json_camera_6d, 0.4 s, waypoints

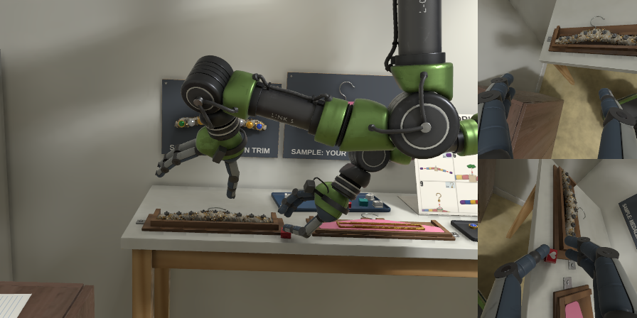R 112 136 1187, -74 40 55, -3 -83 56, 23, tips 0 -21 145, 12 19 147, -12 19 147. L -81 41 1032, -42 63 65, 90 35 25, 126, tips 0 75 145, 12 -74 147, -12 -74 147. Base. Camera 422, 4 -98 -20
{"right": {"position": [0.112, 0.136, 1.187], "rotation": [-0.677, -0.399, -0.618, -0.028, -0.825, 0.564], "gripper": 0.023, "thumb": [0.000, -0.021, 0.145], "index": [0.012, 0.019, 0.147], "middle": [-0.012, 0.019, 0.147]}, "left": {"position": [-0.081, 0.041, 1.032], "rotation": [0.072, -0.696, 0.714, 0.904, 0.348, 0.249], "gripper": 0.126, "thumb": [0.000, 0.075, 0.145], "index": [0.012, -0.074, 0.147], "middle": [-0.012, -0.074, 0.147]}, "base": [0.000, 0.000, 0.000]}

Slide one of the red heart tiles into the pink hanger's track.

{"right": {"position": [0.111, 0.149, 1.196], "rotation": [-0.633, -0.485, -0.604, -0.048, -0.754, 0.656], "gripper": 0.023, "thumb": [0.000, -0.021, 0.145], "index": [0.012, 0.019, 0.147], "middle": [-0.012, 0.019, 0.147]}, "left": {"position": [-0.082, 0.041, 1.032], "rotation": [0.072, -0.697, 0.714, 0.904, 0.349, 0.249], "gripper": 0.126, "thumb": [0.000, 0.075, 0.145], "index": [0.012, -0.074, 0.147], "middle": [-0.012, -0.074, 0.147]}, "base": [0.000, 0.000, 0.000]}
